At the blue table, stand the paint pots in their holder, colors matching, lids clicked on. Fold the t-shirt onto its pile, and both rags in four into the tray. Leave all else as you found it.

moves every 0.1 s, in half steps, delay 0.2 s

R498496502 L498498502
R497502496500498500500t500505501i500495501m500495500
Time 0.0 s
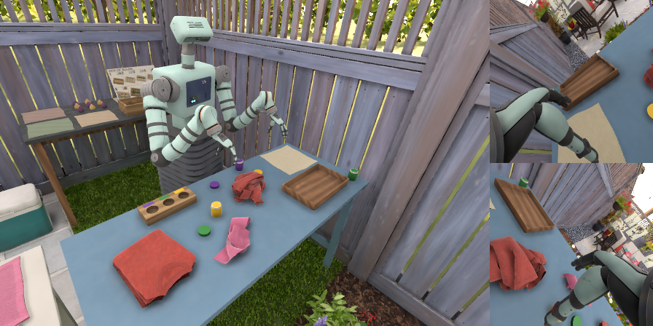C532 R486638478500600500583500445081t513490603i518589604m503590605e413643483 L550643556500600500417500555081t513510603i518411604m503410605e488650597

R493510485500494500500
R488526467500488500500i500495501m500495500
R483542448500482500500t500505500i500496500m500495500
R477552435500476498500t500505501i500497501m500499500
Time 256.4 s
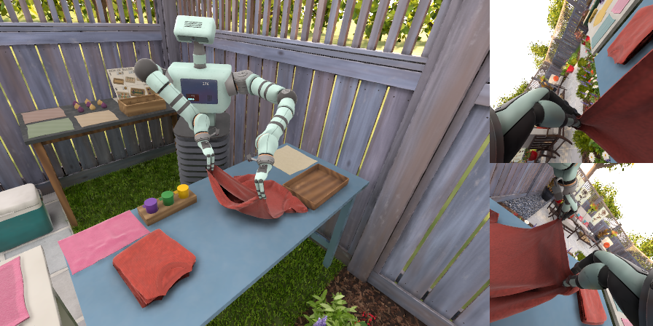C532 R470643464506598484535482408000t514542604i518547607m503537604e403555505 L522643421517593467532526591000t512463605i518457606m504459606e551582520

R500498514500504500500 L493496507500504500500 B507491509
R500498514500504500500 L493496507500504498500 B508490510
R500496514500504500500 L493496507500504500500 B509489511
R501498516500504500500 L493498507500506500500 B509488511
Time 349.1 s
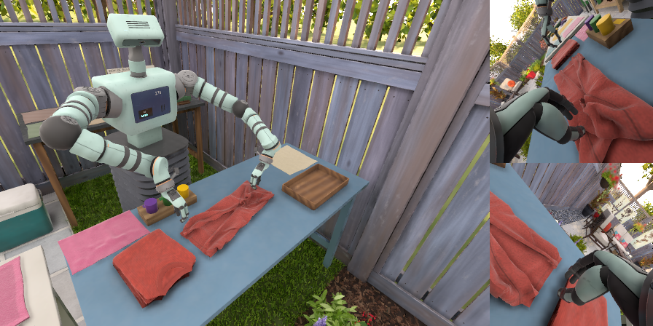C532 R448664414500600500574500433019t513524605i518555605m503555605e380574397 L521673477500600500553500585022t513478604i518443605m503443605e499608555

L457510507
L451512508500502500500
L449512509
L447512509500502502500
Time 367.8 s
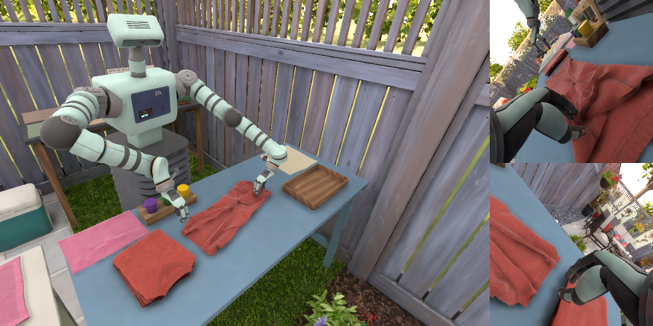C532 R448664413500600500574500433019t513524605i518555605m503555605e380574397 L526685481495600494567508574022t513478604i518443605m504444605e490613532

R498494502500494502500t500497500i500503500m500503500 L498488500500498498500t500502500i500498500m500497500e513504530
R498490502500488502500t500494500i500506500m500506500 L496480501502496498500t500505500i500495500m500494500
R500482502500480500500t500494500 L493470505506492497500m500495500
R500476502500472500500 L492458503507490495500
R503474508500468500500 L489454494505490495500
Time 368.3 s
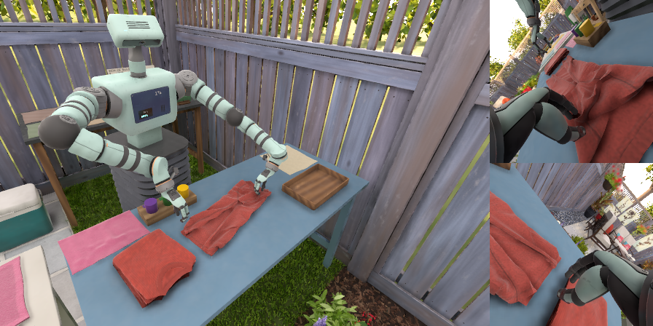C532 R448664413499600500577501436024t513521605i518558605m503558605e380573397 L526683480496600494566507575025t513480604i518442606m504442605e493613539

R506474511500466500500 L485454484505490495500
R508478513500464500500e501476504 L482460477504490497500
R511480514500464500500 L481464469500490500500
R513480518500466500500 L480466465498490500500
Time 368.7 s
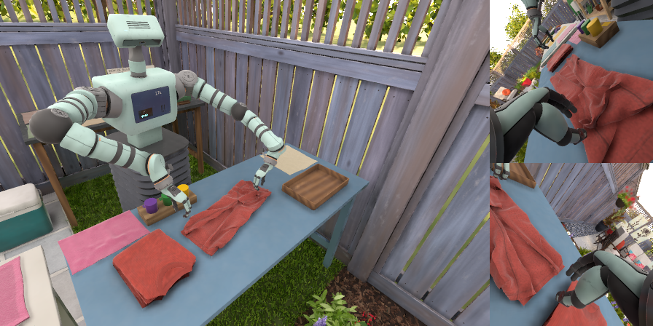C532 R449659415499600500590501456031t513518605i518561605m503561605e376569397 L525675479500600500560500580031t513483604i518439606m504439605e498610550

R513482518500466500500 L478466463498490500500
R514480520500466500500 L477466461500490500500
R514478522500466500500 L477466461500490500500
R516480522502466500500 L477466461498490500500
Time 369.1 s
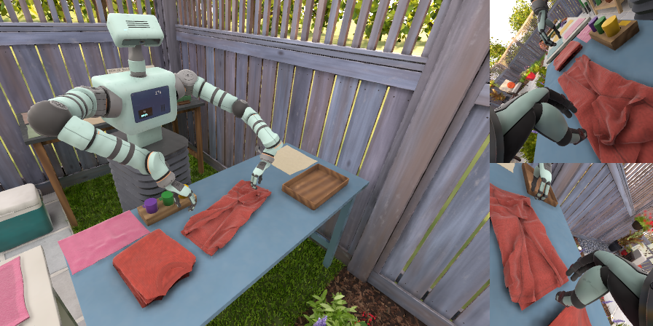C532 R452655418499600500598501481031t513518605i518561605m503561605e377564398 L521668471501600500553500584031t513483604i518439606m504439605e499606550

R516480522502464500500 L477468461498490500500
R516480522500464500500 L477466461500488500500
R516480522500466500500 L477466461500490500500
R516478522500466500500 L477466461500490500500
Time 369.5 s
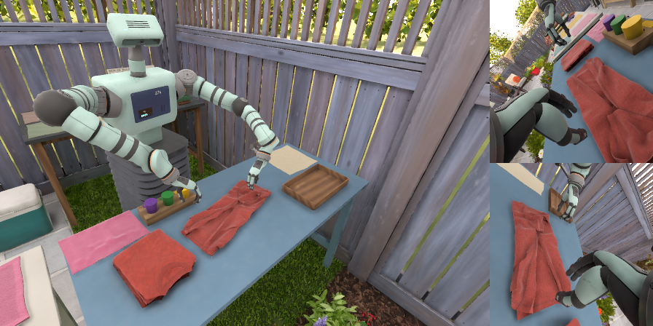C532 R455651423499600500600501508031t513518605i518561605m503561605e382557401 L516661462500600500547500588031t513483604i518439606m504439605e499603547

R516478522500466500500 L477468461500490500500
R516478522500466500500 L477466461498490500500e499478472
R514480522500466500500 L477466461498490500500
R514480522500466500500e539482538 L477466461500490500500
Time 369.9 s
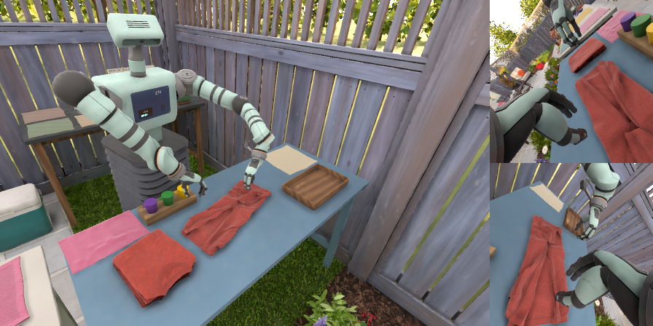C532 R459647427500600500594500534031t513518605i518561605m503561605e393546410 L512654453500600500539500592031t513483604i518439606m504439605e499599541

R514478522500466500500e531494527 L477464461500490500500
R514480522500464500500e526498522 L477466461500490500500
R514482522500466500500e526502520 L477468461500490500500
R516480522500466500500e523506516 L477466461498488498500
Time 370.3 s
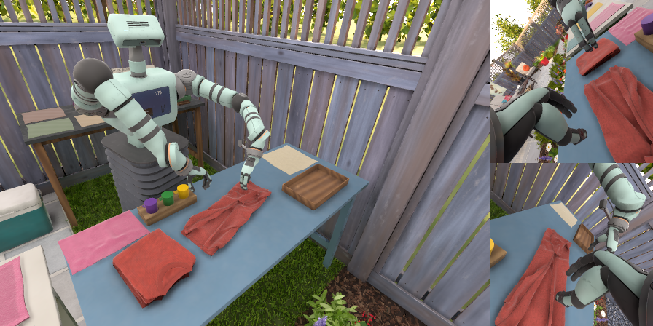C532 R463643431500600500582500557031t513518605i518561605m503561605e401541418 L507648444500600500532500595031t513483604i518439606m504439605e498594535

R516480522500466500500e520510511 L477466461498490498500
R514480520500466500500e517512507 L478468463500490500500
R513480518500468500500e515514504 L478468465500490500500
R509486515500478500500e512516500 L482478475500494500500
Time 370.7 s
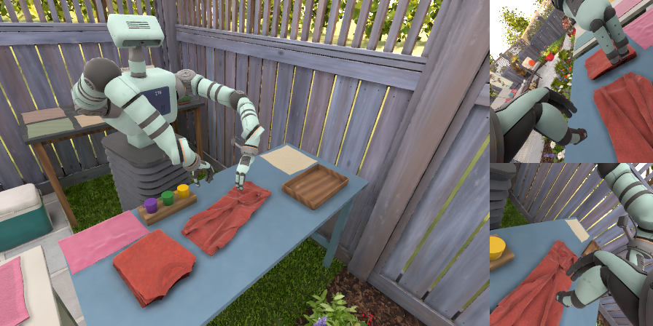C532 R467640436500600500564501577031t513518605i518561605m503561605e405542421 L503641435500600500525500597031t513483604i518439606m504439605e496589529

R506490511500486500500e508512501 L489484486500496500500
L495490495
hold
hold
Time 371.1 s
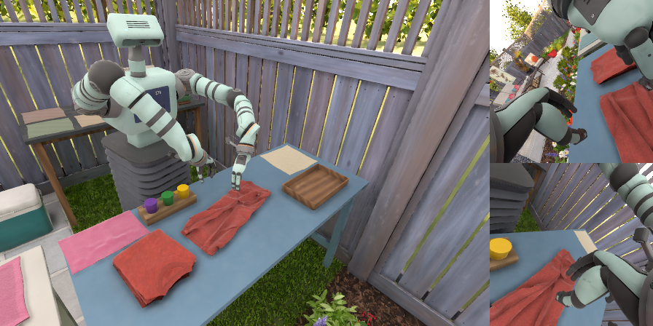C532 R469637439499600499549501587031t513518605i518561605m503561605e407543422 L499636429500600500519500598031t513483604i518439606m504439605e493586523

R498496502
hold
hold
B500501496
B500505483
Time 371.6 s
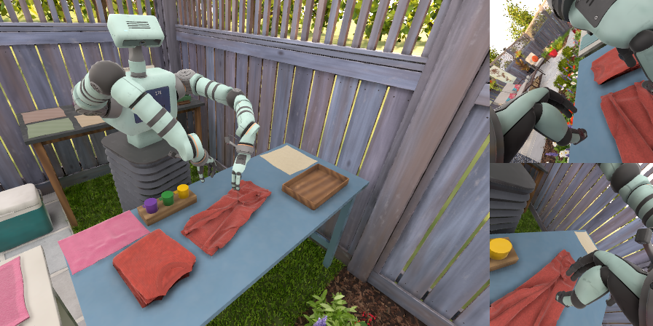C532 R469637439499600499548501588031t513518605i518561605m503561605e407543422 L499636429500600500519500598031t513483604i518439606m504439605e493586523

B501510466
B502514450
B503517441
B502518437
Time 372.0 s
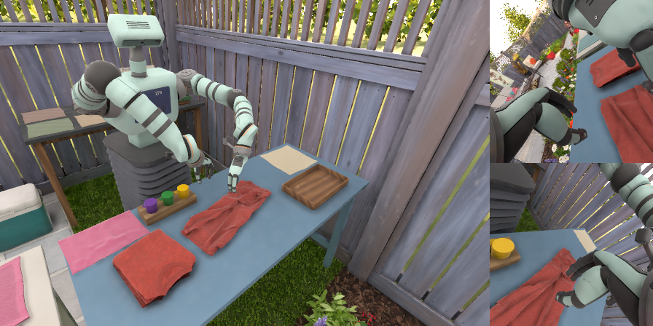C532 R466637436500600500553501585031t513518605i518561605m503561605e403543423 L495636424500600500524500597031t513483604i518439606m504439605e494586519

B502517439
B502514447
B502511461
B501506478
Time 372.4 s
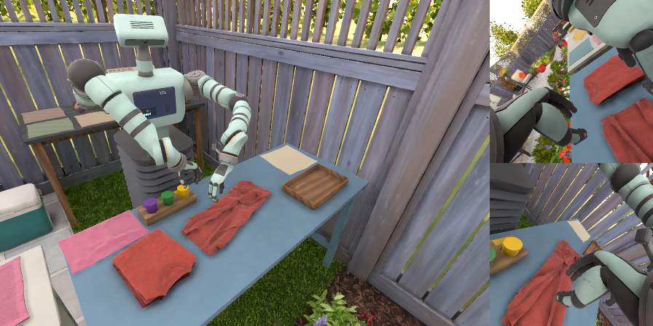C532 R454637428499600500568501574031t513518605i518561605m503561605e389543426 L481636411500600500542500591031t513483604i518439606m504439605e497586504

hold
hold
hold
hold
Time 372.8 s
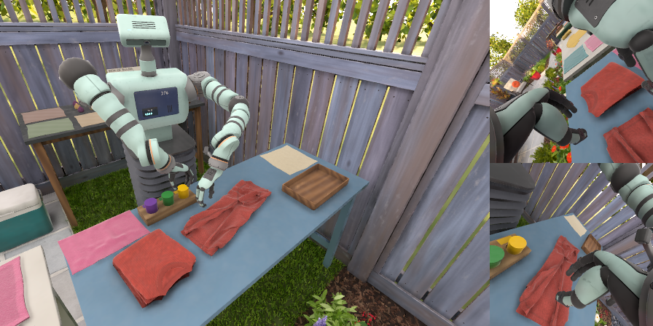C532 R449637424499600500573501568031t513518605i518561605m503561605e384543428 L474636406500600500549500587031t513483604i518439606m504439605e497586497

hold
hold
R500502502 L498502502
R498512502e499522492 L498512502e497532496
